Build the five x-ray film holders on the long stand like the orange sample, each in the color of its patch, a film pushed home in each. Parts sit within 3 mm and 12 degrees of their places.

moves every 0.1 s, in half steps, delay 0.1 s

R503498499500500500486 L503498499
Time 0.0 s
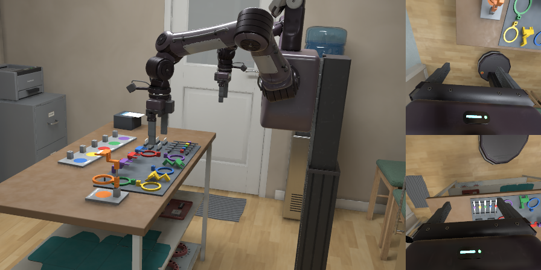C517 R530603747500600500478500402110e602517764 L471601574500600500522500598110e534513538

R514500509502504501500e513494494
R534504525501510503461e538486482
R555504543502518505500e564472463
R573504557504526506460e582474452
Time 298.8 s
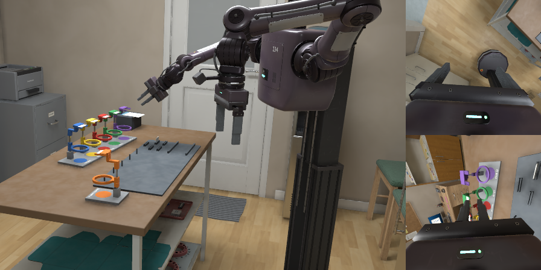C517 R435612753432570522567572482018e549533762 L520581520500600500471500596110e593493519

R543548515485496452500
R543554515485498452500
R543558515487498453500
R543560515487496453500
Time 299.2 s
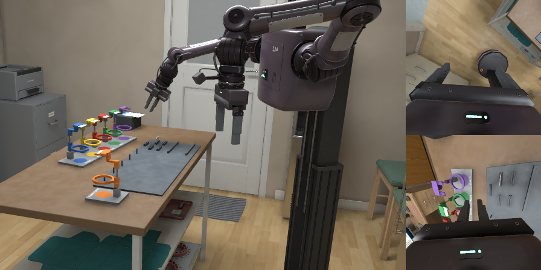C517 R443621756457589513586545478018e541536761 L520581520500600500471500596110e593493519

R543560515489496454500
R537564511490498463500
R528568505493498472500
R518560504497498484500
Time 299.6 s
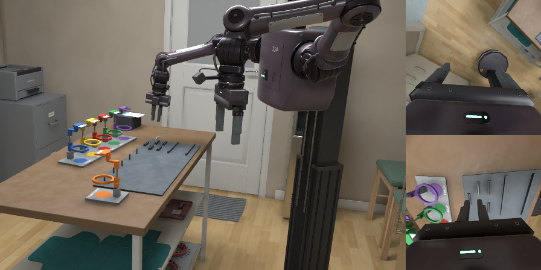C517 R452637760493600502597507477018e527542755 L520581520500600500471500596110e593493519

R508544503
R504522501
hold
hold
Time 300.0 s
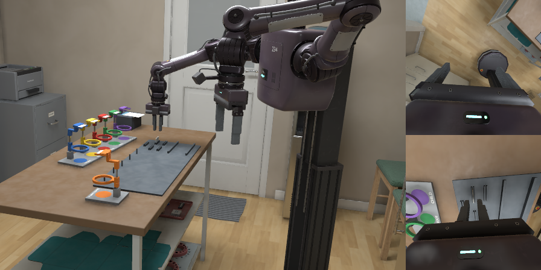C517 R454648761500600500598500478018e521547751 L520581520500600500471500596110e593493519

hold
hold
hold
R501516496
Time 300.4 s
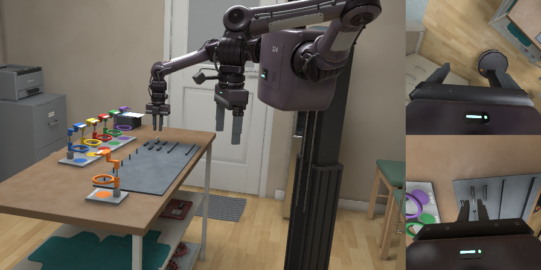C517 R454648761500600500598500478018e521547751 L520581520500600500471500596110e593493519

R501534496499502502500
R501538498
R503532499
R503526499
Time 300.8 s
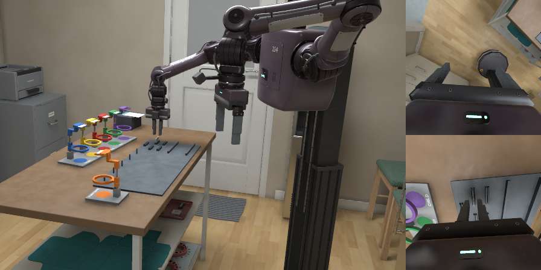C517 R454654760500600500597500477018e519549749 L520581520500600500471500596110e593493519

R503520499
R503510499
hold
hold
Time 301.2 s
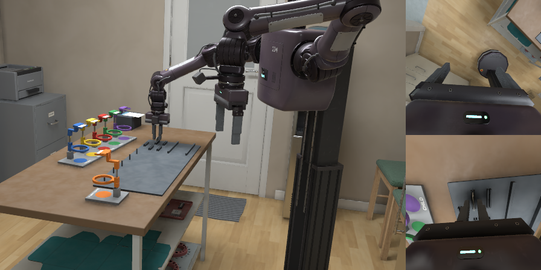C517 R454659760500600500597500477018e518552747 L520581520500600500471500596110e593493519

R503498499500500500482
hold
hold
hold
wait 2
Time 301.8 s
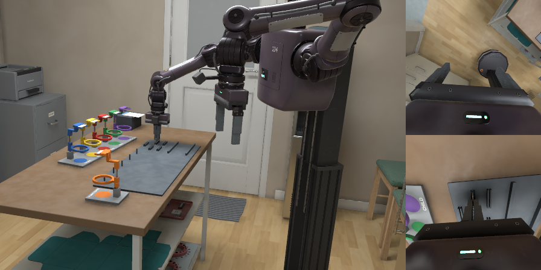C517 R454659760500600500597500477002e518552747 L520581520500600500471500596110e593493519

hold
hold
R503472499
R503444499501500503500
R498426499503500510500
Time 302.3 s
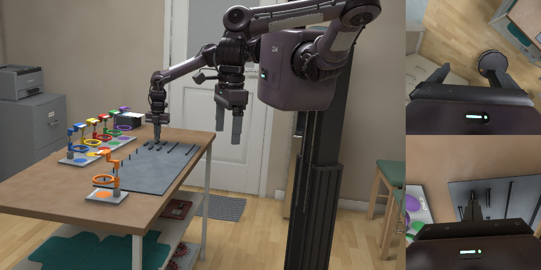C517 R454657760500600500597500477001e518551748 L520581520500600500471500596110e593493519

R494418500506500519500
R486416504508502530500
R478418503511502542500
R476420502514502545500
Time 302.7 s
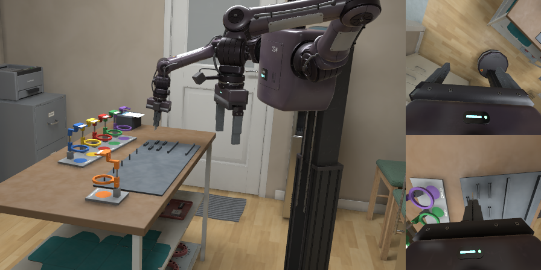C517 R452640761485599504596516477001e531541757 L520581520500600500471500596110e593493519

R476420502513502547500
R476426502513502547500e568474517
R476434502513502547500
R476444502513502547500
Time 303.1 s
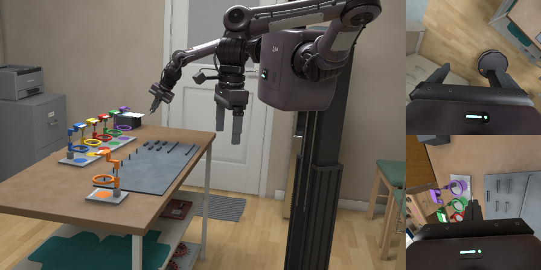C517 R446622762452586515584550479001e548533762 L520581520500600500471500596110e593493519

R480456504514502545500
R478466501513502547500
R478476501513502547500
R480488504513504547500
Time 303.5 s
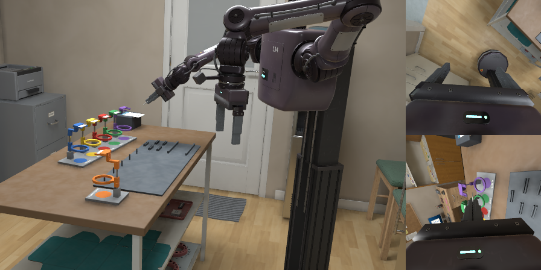C517 R440613762426562524560578484001e556529763 L520581520500600500471500596110e593493519

R480500504513504549500
R480508504514502550500
R482512504515502548500
R484516503514502545500
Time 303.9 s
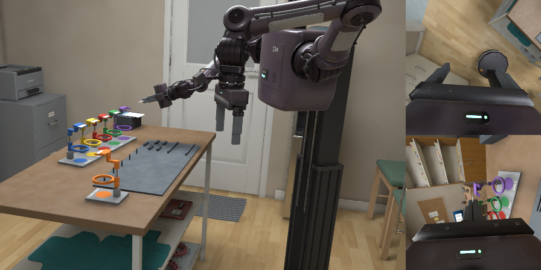C517 R436612763410529531528596492001e546534762 L520581520500600500471500596110e593493519

R482520502513502543500
R473528503510502533500
R466536505505502521500
R468536508503500510500e459554460
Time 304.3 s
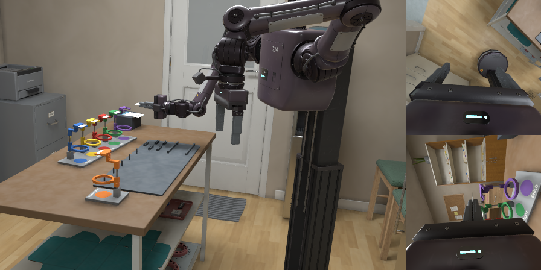C517 R431618765406499534499600501001e529552754 L520581520500600500471500596110e593493519

R474528508e472534471
R488514504
R500504500
hold
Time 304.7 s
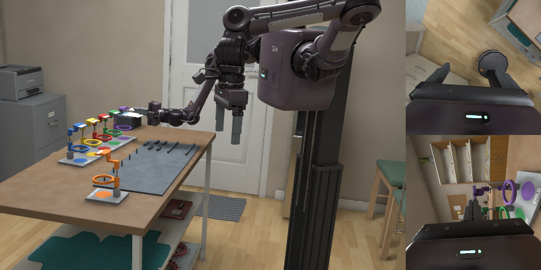C517 R425624766406494533495600502001e523560748 L520581520500600500471500596110e593493519

hold
hold
hold
hold
hold
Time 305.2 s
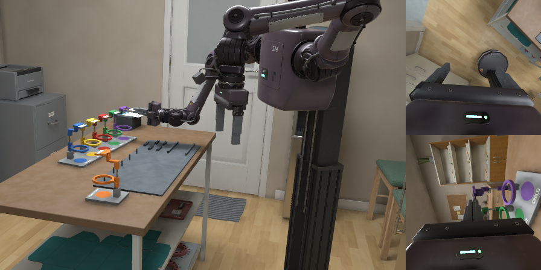C517 R425624766406495534495600502001e523560748 L520581520500600500471500596110e593493519

hold
R495498502499502497500
R485498505498502495500
R483498505498500495500
R485498505
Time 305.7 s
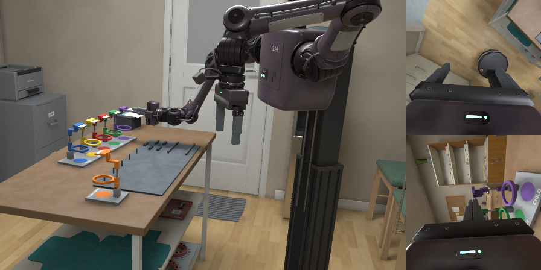C517 R422624767406497534498600501001e523559748 L520581520500600500471500596110e593493519

R485498505
R488498504
R488498504
R486498504
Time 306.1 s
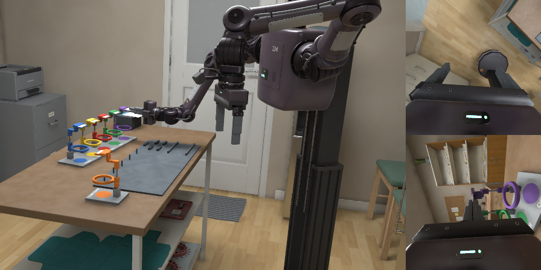C517 R419625769406498534498600501001e522559748 L520581520500600500471500596110e593493519

R486498504
R485496505
R485496507
R485496505501500503500
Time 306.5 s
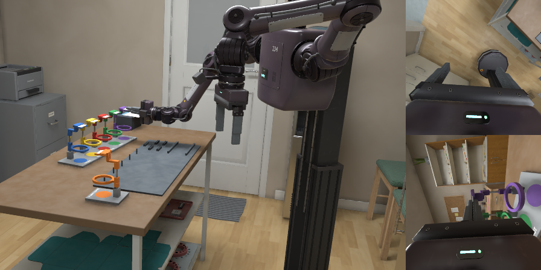C517 R415624770406498534498600501001e521560747 L520581520500600500471500596110e593493519

R493498502
hold
hold
hold
R505498498
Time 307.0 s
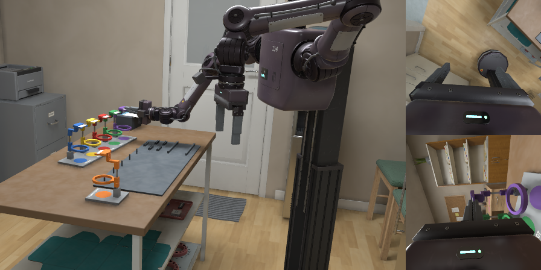C517 R413625771406497534497600501001e520562745 L520581520500600500471500596110e593493519

R505498498500500500517
hold
hold
hold
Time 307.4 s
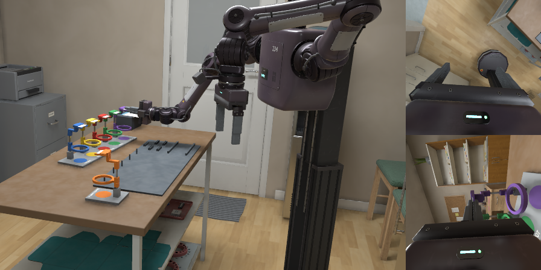C517 R414625770406497534497600501001e520562745 L520581520500600500471500596110e593493519

hold
hold
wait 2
R527498490
R548494483
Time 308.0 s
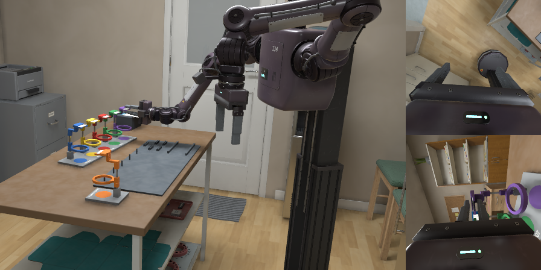C517 R414625770406497534497600501018e520562745 L520581520500600500471500596110e593493519

R553472482
R546446482501500503515
R550428479502500505500
R557422477501500504539
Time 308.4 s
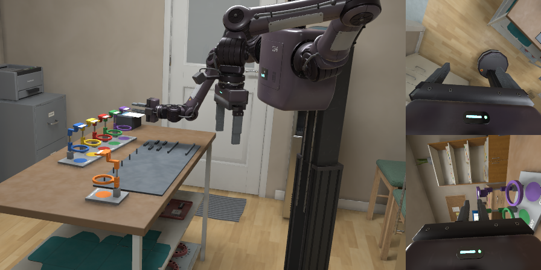C517 R424619767406497534497600501018e525555751 L520581520500600500471500596110e593493519

R559426476
R559438478501500503540
R546456482501500503529
R529474489
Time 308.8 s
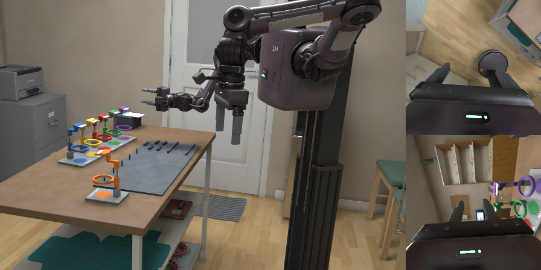C517 R437604762406495535495600502052e535544758 L520581520500600500471500596110e593493519

R515488495
hold
R502498501
hold
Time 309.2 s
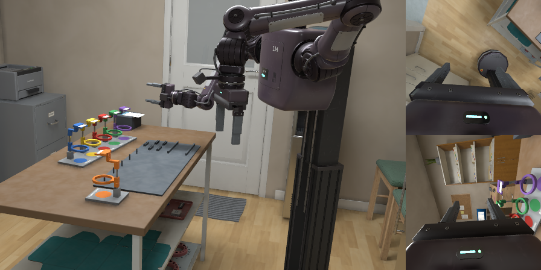C517 R440600760406495535495600502067e538541759 L520581520500600500471500596110e593493519

hold
hold
hold
hold
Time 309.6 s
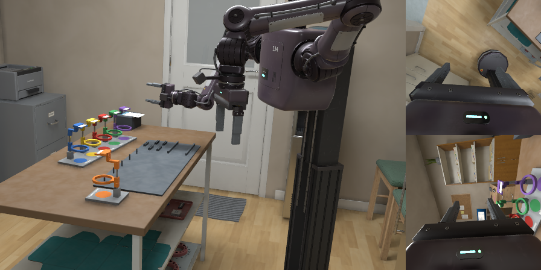C517 R440600761406494535495600502067e538541759 L520581520500600500471500596110e593493519

hold
hold
hold
hold
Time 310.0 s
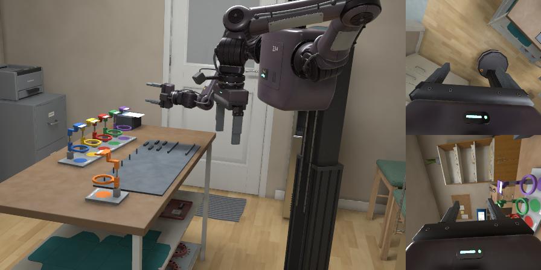C517 R440600761406494535495600502067e538541759 L520581520500600500471500596110e593493519

hold
hold
hold
hold
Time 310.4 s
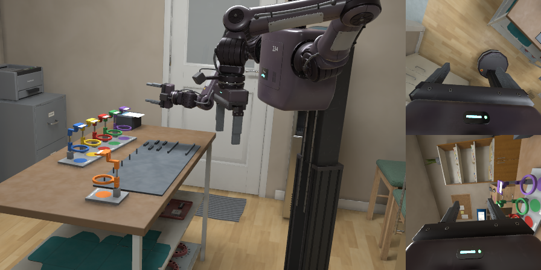C517 R440600761406494535495600502067e538541759 L520581520500600500471500596110e593493519

done
